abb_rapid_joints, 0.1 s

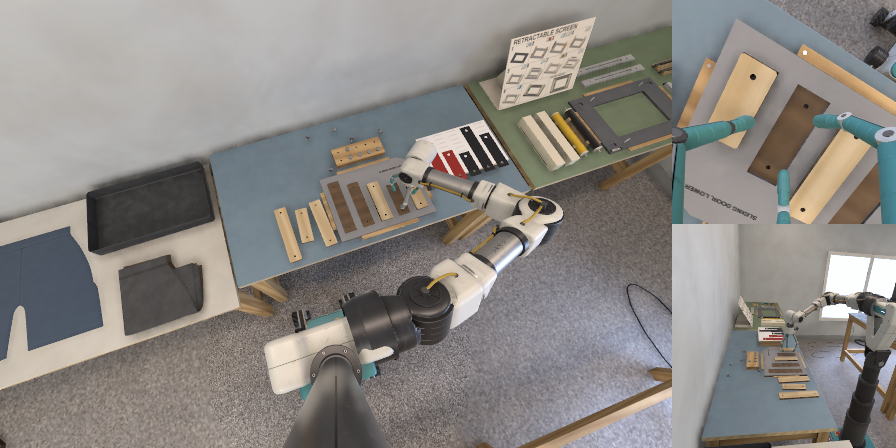R joints 61 75 -84 111 74 -72 -54, 461 -451 55, 0 -1 -100, -2 100 -1, 77, tips 0 -45 200, 39 22 200, -39 22 200. Torso joints 499. Base. Camera 28 -29 1138, 34 -10 -93, -30 -95 -1
MoveAbsJ [60.5,75.4,-84.0,110.6,73.7,-72.0,-53.7], vmax, fine, tool0;
g_MoveTo 77.4;
Set_thumb [0.0,-44.9,199.8];
Set_index [39.4,22.0,199.7];
Set_middle [-39.3,22.3,200.1];
Set_torso [498.8];
Set_base [0.0,0.0,0.0];

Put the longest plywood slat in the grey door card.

MoveAbsJ [61.0,70.8,-84.9,116.3,70.5,-74.9,-43.5], vmax, fine, tool0;
Set_thumb [0.0,-45.0,199.8];
Set_index [39.4,22.1,199.6];
Set_middle [-39.0,22.2,200.1];
Set_base [0.0,0.1,0.0];
